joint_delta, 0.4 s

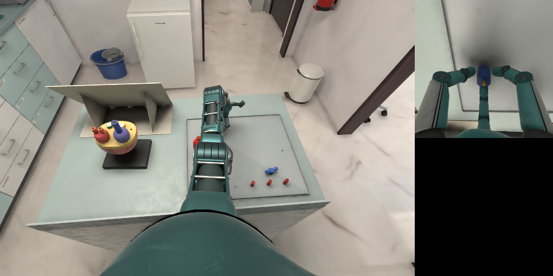R joints 8 48 45 -17 -56 -154, 676 -109 898, 0 0 -100, -87 49 0, 37, tips 0 -27 153, 23 14 152, -23 13 153. Torso joints 717. Base. Head -5 54. Camera 102 -6 1602, 58 -5 -81, -9 -100 0

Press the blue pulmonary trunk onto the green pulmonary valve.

R500500500500500501472t500512500i490494500m510495500 B500500500 E501500
